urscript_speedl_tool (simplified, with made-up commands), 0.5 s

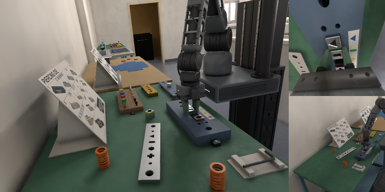R 150 321 674, -1 100 0, 98 1 19, 30. Base. Camera 371, -4 34 94, 99 11 0

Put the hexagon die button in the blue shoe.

speedl(in_tool([0.002, 0.000, -0.010, 0.00, 0.00, 0.00]), a=5)
rq_move(134)
set_base([0.000, 0.000, 0.000])
